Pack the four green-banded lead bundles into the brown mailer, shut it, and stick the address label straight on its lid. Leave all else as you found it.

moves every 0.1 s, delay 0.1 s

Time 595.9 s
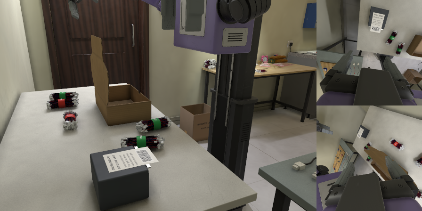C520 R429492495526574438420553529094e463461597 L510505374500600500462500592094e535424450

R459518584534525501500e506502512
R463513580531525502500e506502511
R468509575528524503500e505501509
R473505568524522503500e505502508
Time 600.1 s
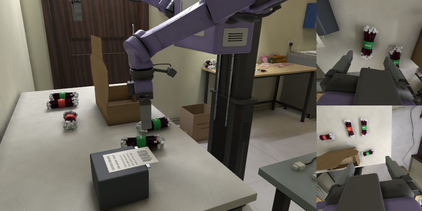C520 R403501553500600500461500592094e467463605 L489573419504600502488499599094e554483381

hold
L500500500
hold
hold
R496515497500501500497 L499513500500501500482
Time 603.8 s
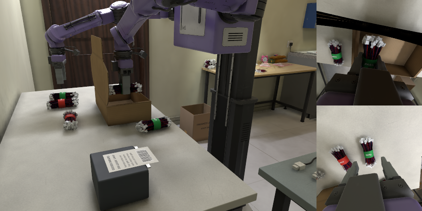C520 R381572539500600500480500598069e451491577 L466568480500600500461500592039e507479416

R500513500500501500500 L500513500
R501527499500501500495 L501528500e497517503
R501543499500501500500 L501545500e495529505
R501549499500500500496 L500552500
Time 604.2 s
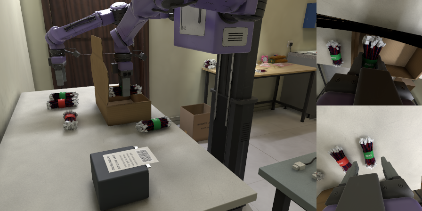C520 R381576539500600500481500598064e450493576 L466572480500600500461500592039e506481416

R500546499 L500549500501501500500
R501539499 L500541501
R501524500 L500527500e500519503
R501511500500501501472 L500517500500500501510
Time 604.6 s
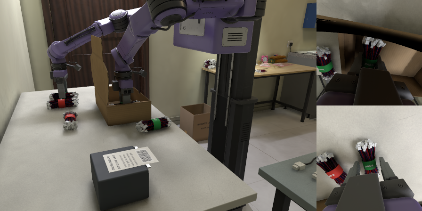C520 R381593538500600500481500598060e452504568 L466590480501600500462500592039e505493420

L501508500
hold
hold
R500500500500500500492 L500498500
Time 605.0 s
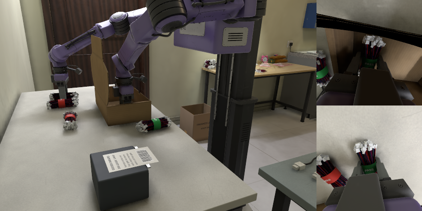C520 R381594538500600500482500598039e452504568 L466593480500600500462500592049e505495420

L500484500
R500498500 L500466499e503479491
R499486500 L502445498
R499470500e497481517 L508435494500499499507e510459480
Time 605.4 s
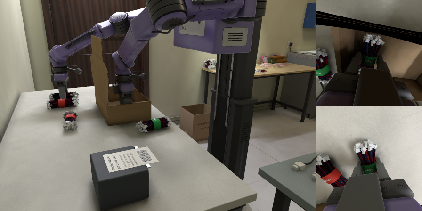C520 R381594538500600500482500598039e452504568 L466589480500600500462500592049e505492419

R499448500e497469526 L524447479500498499500e521462469
R502434502e498462530 L542468463500496499508e532472458
R505427508500499500500e502458535 L557490451500495500500e543482449
R512429516e508460541 L561501447500495500505e548491450
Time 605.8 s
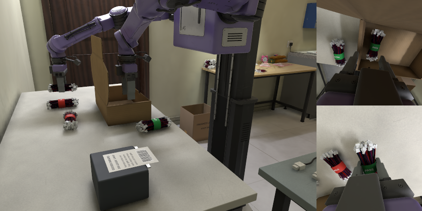C520 R381577539499600500482500598039e451491578 L475570473500600500459500591062e515478405

R526445529500497499500e516467555 L557505451500495499500e549497456
R540463539500496499500e525475565 L547505460500496499500e545501465
R555485542500496499500e533486569 L534504473
R563499539500496499500e538498566 L521503484499498499500
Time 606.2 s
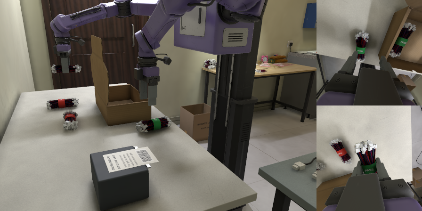C520 R388560547499600500479500598039e455483593 L492571458499600501455499589067e528477393

R569510533500496499500 L510502492
R571514528500496499500
R572516517500496499500
R572516503500495498500
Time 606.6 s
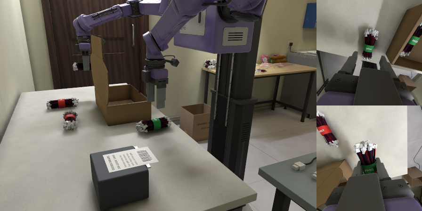C520 R413562560499600500474500596039e473484619 L497572454500600500453500588067e533477389

R566513480500495499500
R556511459500495499500
R544508441500495499500e475495478 L500500499
R535506433500495499500e462494463
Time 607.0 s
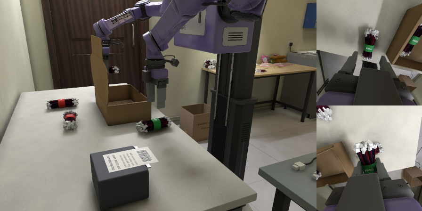C520 R435566553499600500468500595039e474485620 L497572454500600500453500588067e533477390

R530505430500496499500
R527503431500496500500
R523503441499497500500
R518502454499497500500
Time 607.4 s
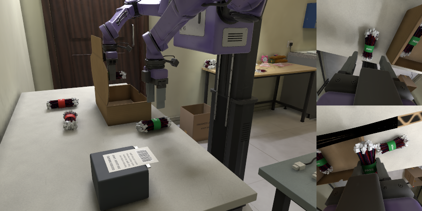C520 R446568529499600501463499593039e460481603 L497572454500600500453500588067e534477389

R511501473e488501479
Re495502491
hold
hold
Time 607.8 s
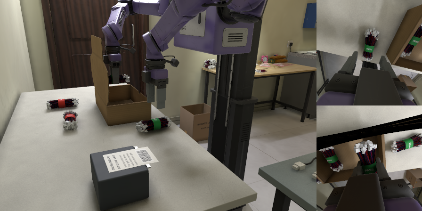C520 R449568520500600500462500592039e457481597 L497572453500600500453500588067e534477389

hold
R499514499 L500514499500502500500
R499529499 L500528499500503500496
R499545500 L500543499500504500500e489527504
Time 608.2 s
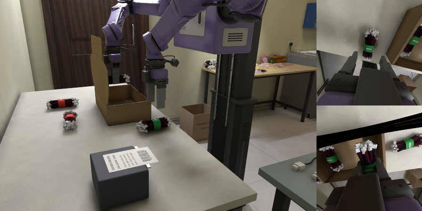C520 R449570520500600500462500592039e456483596 L497574454500600500454500589067e532479390

R499552500 L500549500500503501496
R500549500 L500547500
R501540500e497522491 L501539500
R501527500 L501524500
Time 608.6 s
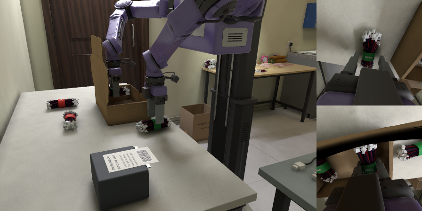C520 R449587520500600500462500592039e454490591 L497590454500600500457500590060e528489392

R500517500500500500510 L501511500500500500472
R500508500
R500503500 L500500500
hold
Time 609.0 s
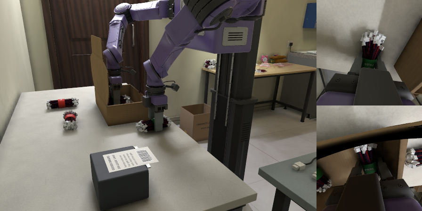C520 R449593520500600500462500592049e454493590 L497595454500600500457500590039e527490393

R500498500
R500484500 L500500500500500500504
R500467500 L500498500
R499446502500502500500e507474517 L500486500e505494496
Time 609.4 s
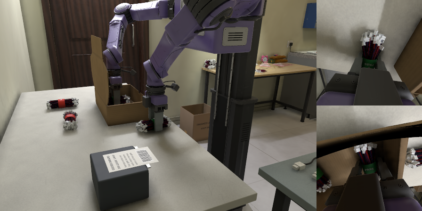C520 R449591520500600500462500592049e454490591 L497595454500600500457500590039e527490393

R498436505500505500503e511472523 L500469500e509484492
R495445513500515500500 L500449500e515471490
R492464522500524499500 L498436502e514462494
R488484529500531499500 L489436513e501462504
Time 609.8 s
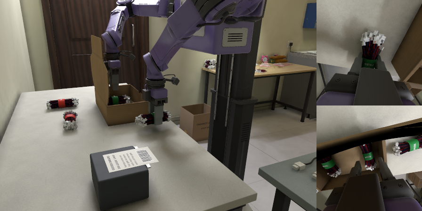C520 R448573522499600500467500594052e457483598 L497586453500600500457500590039e530486391

R487497531500533499505 L477446526e483468517
R486502531500534500500 L464467541500502499500e463482531
R486504531500534500503 L454486550e451495543
R486504530501534500500 L450499555500502500500e448507550
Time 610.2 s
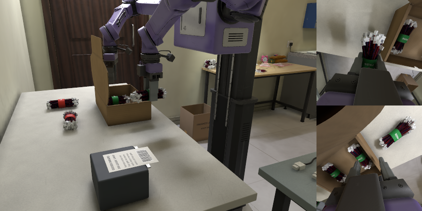C520 R443570533500600499510501599060e464482609 L489566463500600500458500591039e522474399

R487503530501533500500 L448504557501502501500e452511554
R488503530501533500500 L449505557501502501500e459513554
R488502530500533500505 L451504555501502501500e465516555
R488503530500533500500 L459503547501502501500e474515547
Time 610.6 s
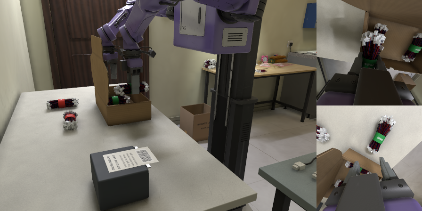C520 R439571542500600500544500590060e468483614 L473567479501600500460501592039e509477413

R487503530500533500500 L468503536e482514537
R488502527500530500500 L481502521
R490502523500526500503 L491501509
R494501517501519500500
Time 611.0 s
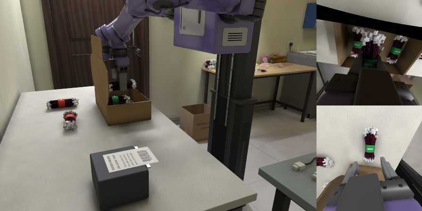C520 R435572553500600499576500565065e474485620 L461568493501600500462500592039e501481427

R496501511501512500500
R498500505501506500500
hold
hold
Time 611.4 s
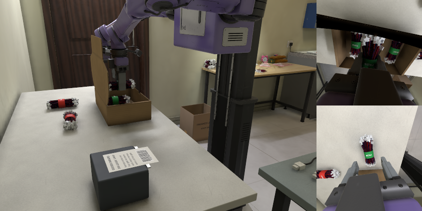C520 R433572557501600500587499550068e476485621 L460568494500600500462500592039e501482428

hold
R500513499500500501500 L500514499
R500528499500499501496 L500529499
R500543499e486507489 L500545499e496527507
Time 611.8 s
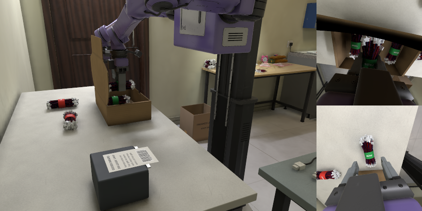C520 R433574557500600500587500550068e476485621 L460571494500600500461500592039e501482428

R500549499500499500496e485510486 L499552499e497533510
R500546500 L500549499499500501500e499532508
R501538500 L500540499
R501523500499500501500 L501527500
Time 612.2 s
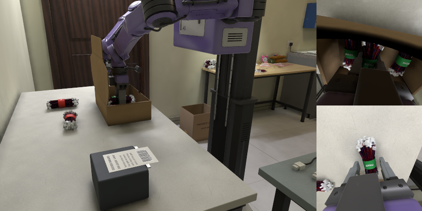C520 R432590557500600500586499551060e470488616 L460588493500600500462500592039e500492431

R501511500499500501472 L501517500500500500510
L501508500
L500503500
hold
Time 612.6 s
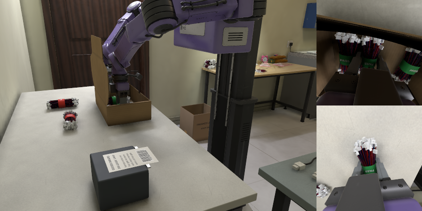C520 R433594557499600500586501551038e468489614 L460594493500600499462500592049e500497433

R500500500500500500493 L500498500
R500500500500500500504 L500486500
R500498500 L500471500e501482491
R500486500 L500452499e501471488
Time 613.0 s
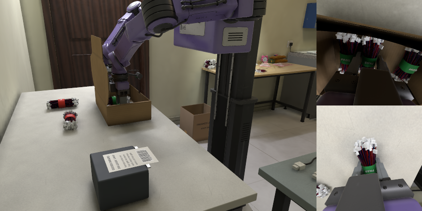C520 R433594557499600500586501551038e468489614 L460590493500600500462500592049e500494432

R500469500e506498507 L502441496e504464483
R500448499e519491519 L508443480e510460473
R502435497500499500500 L517454463e519466458
R506436488500491500500 L524473445e528476446
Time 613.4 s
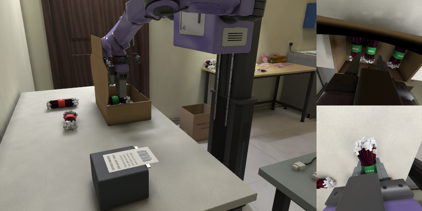C520 R432580557499600499586501551038e474487620 L462571488499600500462500592049e503482423

R510446477501482500500 L528486436e535484442
R514467467501473499500 L529495431e541489442
R516485462501469499500 L530498430e545493446
R517497460500468499500 L530498431e550496449
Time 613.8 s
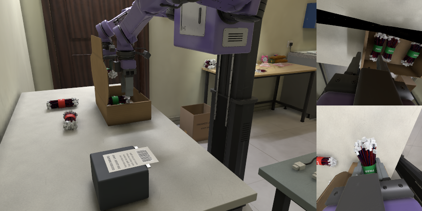C520 R437566548500600500570500572038e472483618 L472567466499600500462500592049e516477403

R517502460500468500500 L530498431e555497453
R517502460499468500500 L530498432e559501457
R518502460499467500500 L529498435e562502462
R518502460499467500500 L525498444
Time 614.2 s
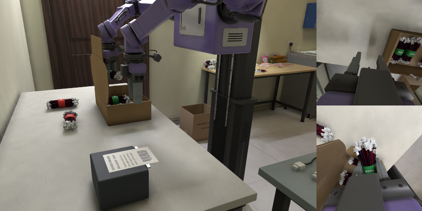C520 R442567535500600500542500591038e466482611 L481566445499600500462500592049e531477391

R518502460500468500500 L519499457
R517502461500468500500 L511500474
R516502461500468500500
R516503462499468500500e484502466
